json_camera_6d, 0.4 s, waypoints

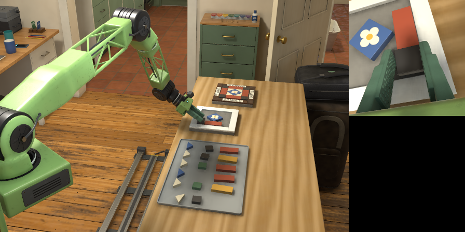R 140 13 2046, 80 59 12, -23 48 -85, 33. Base. Camera 1886, -1 -87 -49
{"arm": {"position": [0.140, 0.013, 2.046], "rotation": [0.559, -0.648, -0.516, -0.230, 0.477, -0.848], "gripper": 0.033}, "base": [0.000, 0.000, 0.000]}

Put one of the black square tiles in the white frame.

{"arm": {"position": [0.140, 0.020, 2.050], "rotation": [0.559, -0.649, -0.516, -0.230, 0.477, -0.848], "gripper": 0.028}, "base": [0.000, 0.000, 0.000]}
